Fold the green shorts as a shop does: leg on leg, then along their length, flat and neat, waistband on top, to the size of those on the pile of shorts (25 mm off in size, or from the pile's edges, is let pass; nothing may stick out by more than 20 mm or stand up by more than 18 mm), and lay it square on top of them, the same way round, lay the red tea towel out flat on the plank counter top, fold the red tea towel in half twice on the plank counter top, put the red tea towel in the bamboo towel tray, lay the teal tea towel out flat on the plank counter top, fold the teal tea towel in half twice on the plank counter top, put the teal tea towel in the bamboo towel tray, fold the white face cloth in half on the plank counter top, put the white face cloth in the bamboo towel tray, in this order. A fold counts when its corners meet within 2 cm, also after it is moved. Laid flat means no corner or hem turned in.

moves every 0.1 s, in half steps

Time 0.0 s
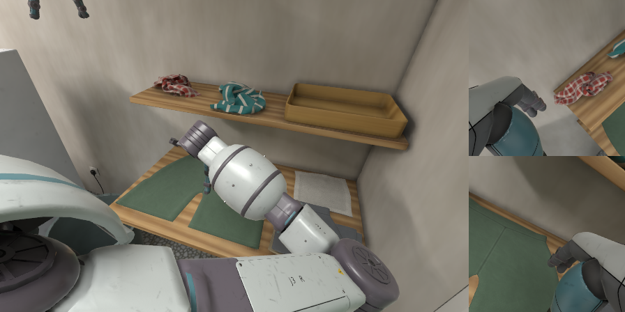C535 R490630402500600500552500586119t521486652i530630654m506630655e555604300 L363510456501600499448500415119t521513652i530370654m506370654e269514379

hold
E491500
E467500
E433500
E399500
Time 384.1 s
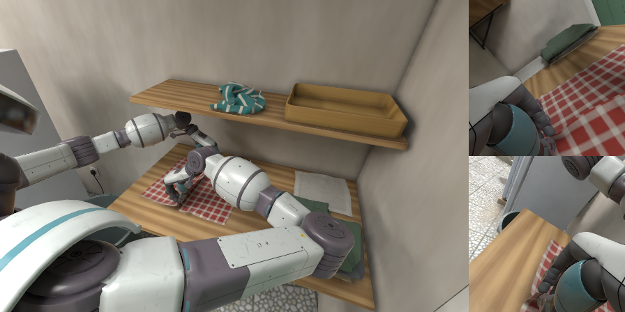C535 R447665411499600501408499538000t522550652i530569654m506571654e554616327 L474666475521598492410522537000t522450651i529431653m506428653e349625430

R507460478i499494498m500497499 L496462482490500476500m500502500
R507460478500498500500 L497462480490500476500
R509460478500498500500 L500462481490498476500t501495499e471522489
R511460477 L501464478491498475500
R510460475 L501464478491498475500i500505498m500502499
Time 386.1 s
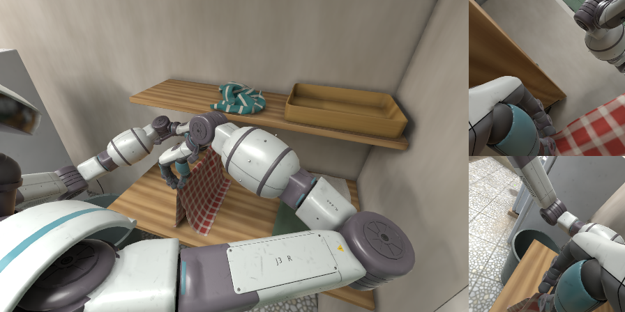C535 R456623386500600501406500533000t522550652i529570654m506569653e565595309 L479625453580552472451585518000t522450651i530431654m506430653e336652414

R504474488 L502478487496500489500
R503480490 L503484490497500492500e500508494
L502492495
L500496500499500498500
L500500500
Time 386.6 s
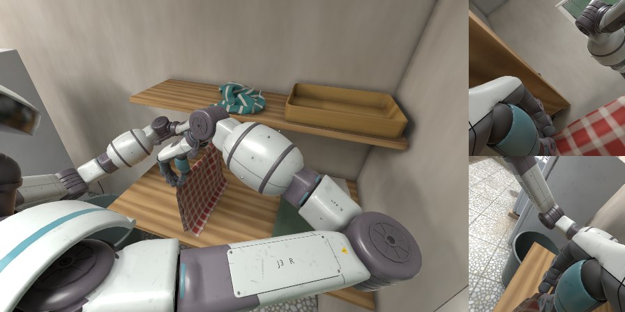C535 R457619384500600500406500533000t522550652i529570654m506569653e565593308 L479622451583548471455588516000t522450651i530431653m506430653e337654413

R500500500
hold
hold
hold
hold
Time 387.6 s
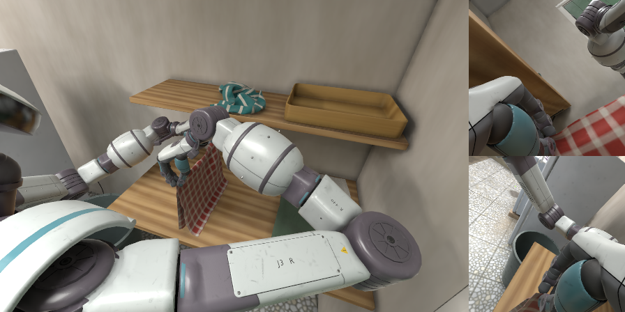C535 R457619384500600500406500533000t522550652i529570654m506569653e565593308 L479622451583547471456588516000t522450651i530431653m506430653e337654413

hold
hold
hold
hold
hold
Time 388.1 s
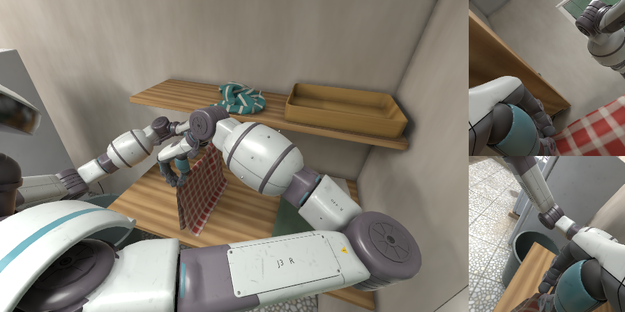C535 R457619384500600500406500533000t522550652i529570654m506569653e565593308 L479622451583547471456588516000t522450651i530431653m506430653e337654413

hold
hold
hold
hold
hold
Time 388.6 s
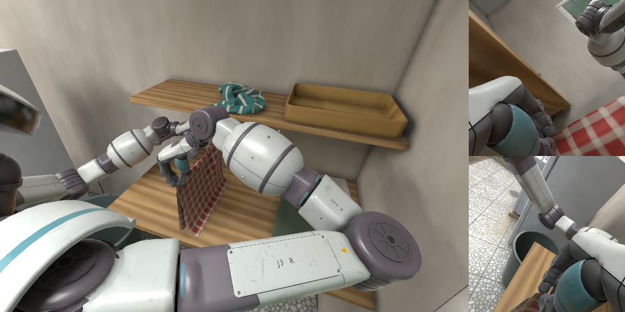C535 R457619384500600500406500533000t522550652i529570654m506569653e565593308 L479622451583547471456588516000t522450651i530431653m506430653e337654413

hold
hold
hold
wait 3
R494504502 L494502502
R489508504499500498500 L489506504
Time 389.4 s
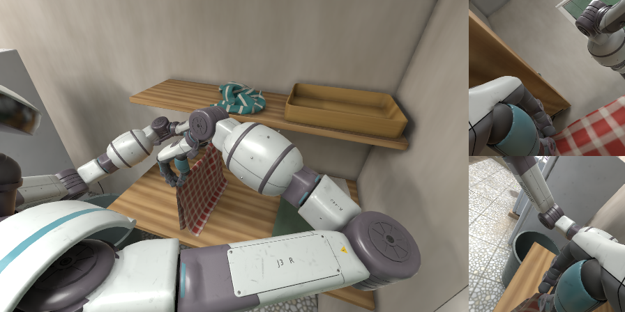C535 R456620384500600500406500533000t522550652i529570654m506569653e565593308 L479622451583547471456588516000t522450651i530431653m506430653e337654413

R481512507499498496500e493498528 L481510507501500502500
R475514509498498494500 L475512509499500504500
R470518511498500494500 L472516510501500504500
R468522511498500494500 L470520510501500504500
R468524511498500494500 L470522510501500504500
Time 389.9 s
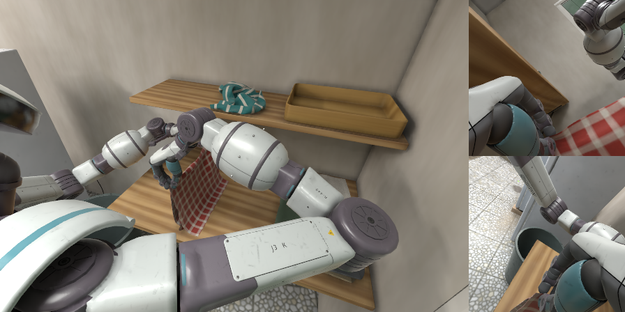C535 R450624387505600498405505532000t522550652i529570654m506569653e562594318 L472626453582550472453587516000t522450651i530431653m506430653e332655412

R468526511 L470522510
R470528510501500496500 L472526510501500502500e475502496
R472526510501500496500 L472528510501500502500
R471528508498500494500e484504539 L472528510501500504500
R472530510498500494500 L474528509
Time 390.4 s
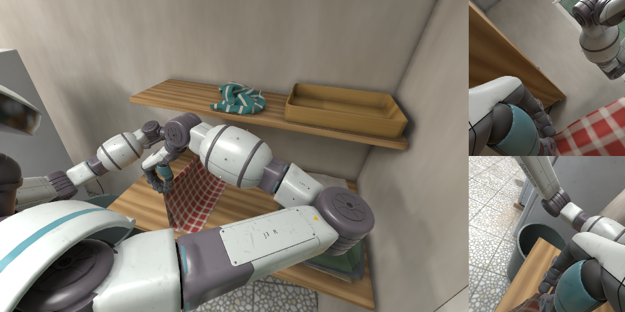C535 R442632389509600496406510532000t522550652i529570654m506569653e558597329 L464633456581552472451586517000t522450651i530431653m506430653e326655410

R472530510 L474530509
R474530509499500496500 L474532509501500502500
R473530507499500496500 L474530509
R471530508501500496500 L474532509501500504500
R471530508501500496500 L474532509
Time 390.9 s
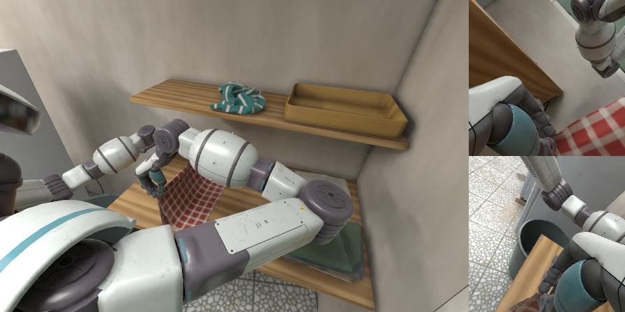C535 R436639391513599496406513532000t522550652i529570654m506569653e553601338 L458641458580553473450585517000t522450651i530431653m506430653e322658407

R472532510498500494500 L474530509
R474532509498500494500 L474530509499502503500e483500495
R472530510499500496500 L474530509e482498496
R472528510499500496500 L472528510501500504500
R472528510501500496500 L473530507
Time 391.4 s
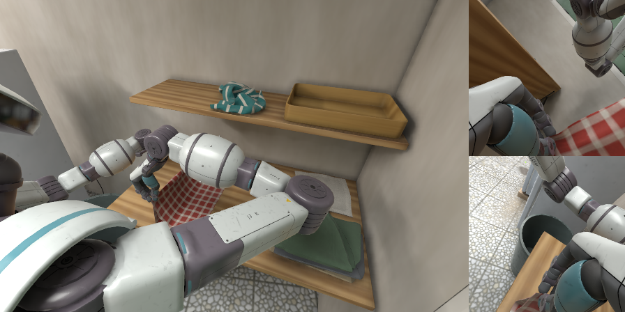C535 R428647394517598494407519532000t522550652i529570654m506569653e547605347 L450649461579555473448584518000t522450651i530431653m506430653e318658406

R471528508501500496500 L472528510
R472530510499500496500e478510529 L472530510
R472530510499500496500e476510529 L472530510501500502500
R472530510499500496500e474512530 L474530509
R471530508499500496500e474516528 L474530509501500502500
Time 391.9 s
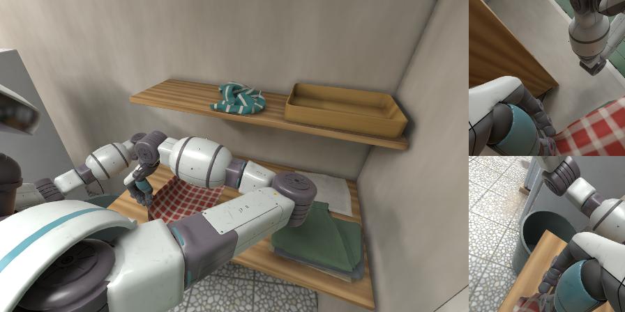C535 R421655397521597492408522532000t522550652i529570654m506569653e540608356 L443657463579556473447583518000t522450651i530431653m506430653e315659403

R472528510e473514526 L472528510
R470528511501500496500 L472528512501500502500
R470528510501500496500 L472528510
R469528509499500496500 L472526510501500502500
R470526510499500496500 L470526510501500502500
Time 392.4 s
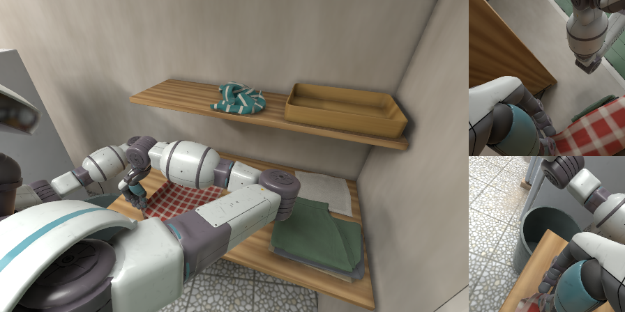C535 R413663399525597491409526532000t522550652i529570654m506569653e532611363 L436664466578557473446582519000t522450651i530431653m506430653e313660401

R470524511 L470526511501500504500
R470524511499500498500 L470526511e485494501
R468524511499500496500 L470522510501500504500
R465524510 L468520511501502504500
R466522512501500497500 L466520512501500504500
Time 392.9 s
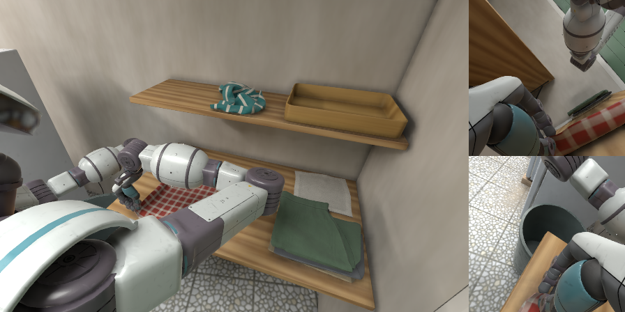C535 R406668402527596490410529531000t522550652i529570654m506569653e524615370 L428670468576559474445581520000t522450651i530431653m506430653e310659401

R466520512501500497500 L468520511501500504500
R470518511 L469518509501500504500
R471516508499500498500e473502520 L474514509501500504500
R479512507 L477512508
R483506506 L485508505501500502500
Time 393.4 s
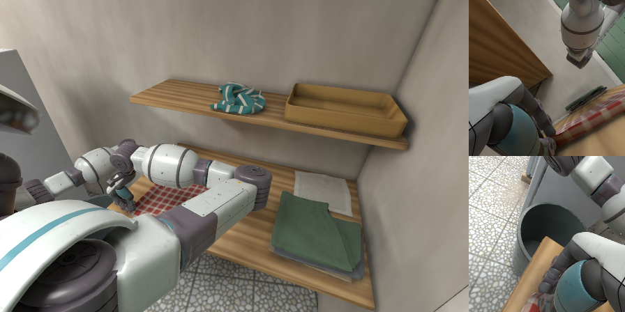C535 R398673405529595490410531531000t522550652i529570654m506569653e516617376 L420674471575561474442579520000t522450651i530431653m506430653e307659400

R492506503 L492506503
hold
R500500500
hold
hold
L500500500501500502500
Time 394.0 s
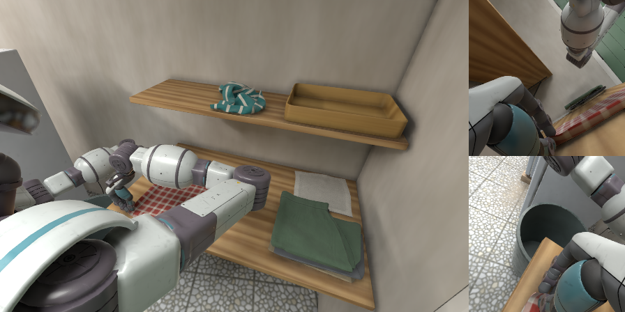C535 R397673405529595490410531531000t522550652i529570654m506569653e515617376 L420675471575561475442579520000t522450651i530431653m506430653e307658400

L500498500
R500500500501500502500t500504499i500496499m500499500 L498496501501500504500t500497500i499503499m500501500
R500498500501500504500t500498501i501500500m500502501 L498496501501500504500t499504501i499498500m500498500
R502498499502500506500t500491501i500506500m500506501 L496496501502500506500t499509502i500494501m500495501
R502498499502500506500t500494502i500504501m500503501 L494494502503500508500i500495501m500497501
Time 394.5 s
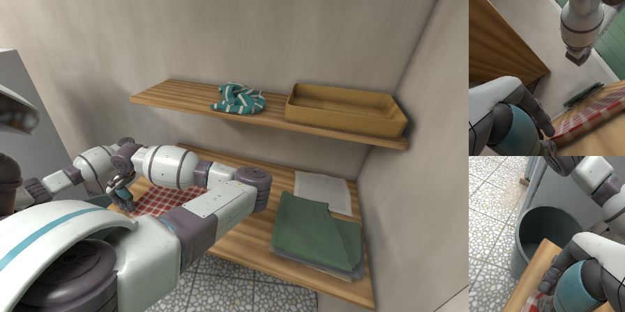C535 R397673405526596491409528532008t522545653i530572654m506573654e516618375 L419674471572565475439576521008t521456653i530427654m506426654e306657401

R500498500502500506500t500493501i500506501m500505501 L491492503503500509500t500508501i500494501m500495501e482478510
R498496501503498508500t500497500i500502500m500502500 L489490504504500511500t500503500i500498500m500498500
R498492501503498509500t500495500i500504500m500505500 L483486506506500517500t500505500i500496500m500496500
R498490501504500511500t500499500i500500499m500500499 L481482507507500521500t500502500i500499500m500499500
R499488503505502513500t500497500i500503500m500503500 L481480507508500523500t500504500i500496500m500496500
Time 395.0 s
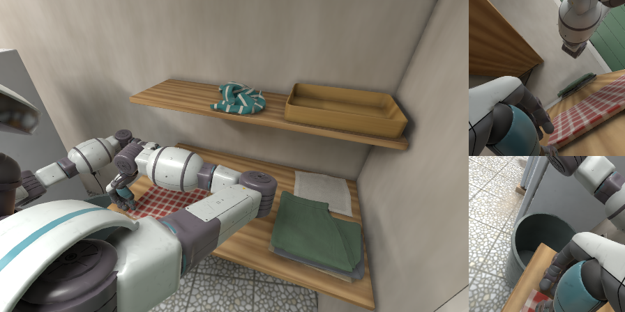C535 R396672405520598494407521532018t521539653i530577654m506577654e519620372 L415672473564574479430567524020t521462653i530422654m506422654e300650404

R499488503505500513500t500499500i500501500m500501500 L484482503507500525500t500502500i500498500m500498500
R501488502505500513500t500495500i500505500m500505500 L492484503509500526500t500505500i500495500m500495500
R503490501504500511500t500493500i500507500m500507500 L504486499510500528500t500507500i500493500m500493500
R506492500504500511500t500492500i500508500m500508500 L511488496510500530500
R507490502504500511500 L515486495511500530500e497456527
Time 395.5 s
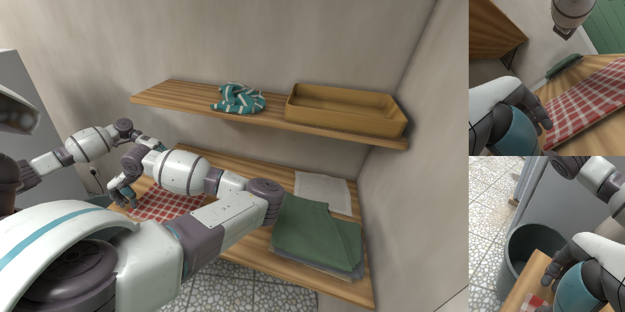C535 R396669406508600498406508532034t521531653i530585654m506586654e524622367 L414668473541590486415543530036t521470653i530414654m506414654e297641409

R509490501503500509500 L518488492511500530500e501456527
R509492501501500510500 L518490492511500530500
R509496501502500512500 L520494491511500530500
R509500501504500511500 L520498491511500530500
R509502501504500511500 L522504490510500530500
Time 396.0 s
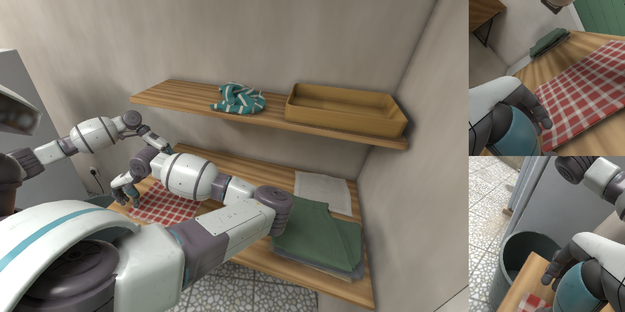C535 R398667406498600501405498532037t521529653i530587654m506587654e529625360 L418667471515599495407516532037t521471653i530413654m506413654e300631416

R511506500505500513500 L523506492510500528500
R510510499504500511500 L523510492509500526500
R508510499503500509500 L520510491509500525500
R506508500503500508500 L514510493507500519500
R504508501502500506500 L511508496505500513500
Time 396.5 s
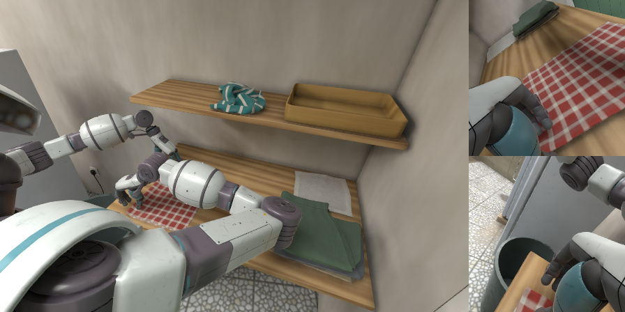C535 R400669406490599504406489532037t521529653i530587654m506587654e534629353 L422670470494600502406493533037t521471653i530413654m506413654e307626421

R502504499501500504500 L506504498e509490507
L502502499
R500500500
L500502500500500500500
hold
R500502500 L500502500
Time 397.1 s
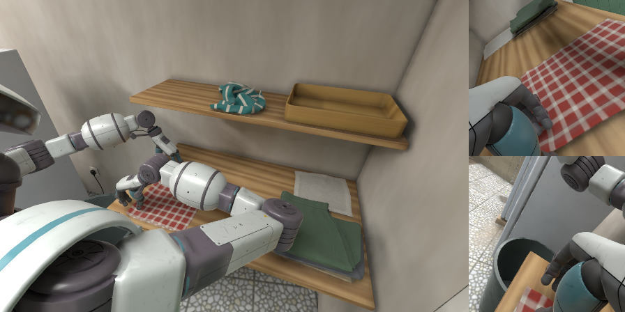C535 R400670406488599504406488532037t521529653i530587654m506587654e534629352 L422671469492600503406491533037t521471653i530413654m506413654e308625422

R500504500 L499504498
R500508500 L499508498
R502510499 L502510499
R502514499 L502512499
R502514499 L502514499
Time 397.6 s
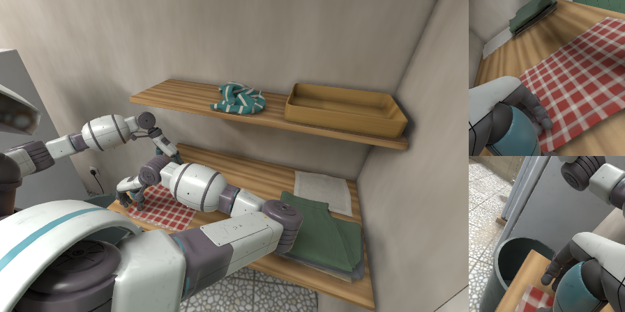C535 R401672406488599504406488532037t521529653i530587654m506587654e534631351 L422673469492600503406491533037t521471653i530413654m506413654e308626422

R502514499 L500514500
R500510500 L501512502
R500508500 L503508501
R500506500 L502506499
hold
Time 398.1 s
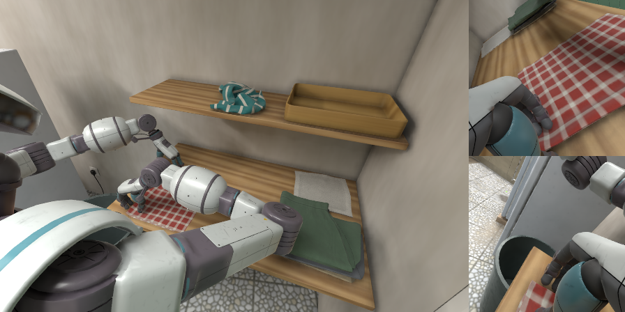C535 R401674406489599504406488532037t521530653i530587654m506587654e534632350 L423675469492600503406491533037t521471653i530414654m506414654e309627421

hold
hold
L498502501
R498504501
R494504502t501499500e498498505 L494502502m500499501
R492504503 L492502503i500499501
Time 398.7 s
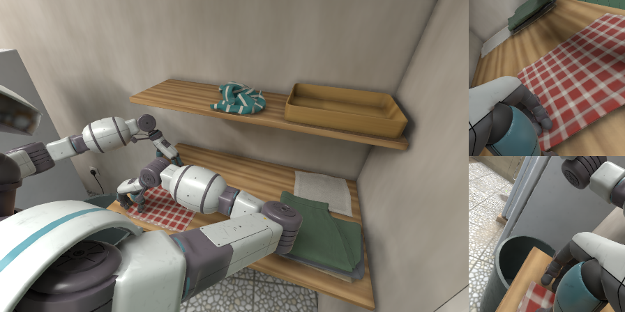C535 R400674406489599504406488532038t521529653i530587654m506587654e534631351 L422675469492600503406491533037t521471653i530413654m506413654e308627421

R492504503 L491502505
R491504503 L491502505
R491504505 L491504505
R491504505 L491504503
R491504503 L491504503i500501499
